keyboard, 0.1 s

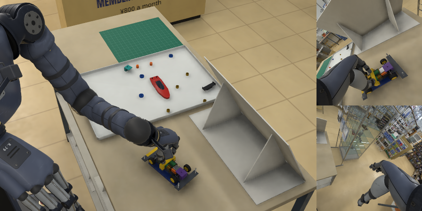R -190 542 341, 0 100 0, 91 0 -43, 96, tips 15 -12 123, 21 106 124, 4 106 125, -13 107 122, -28 104 102. L 31 945 732, 0 100 0, -73 0 -69, 10, tips 15 -28 124, 15 -62 126, 6 -43 74, -10 -40 66, -22 -39 60. Base. Camera 1010, 0 70 71, 100 0 0

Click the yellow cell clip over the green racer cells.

L> x4 thumb -1 2 1 index -1 -6 2 middle -1 0 2 ring 1 1 1
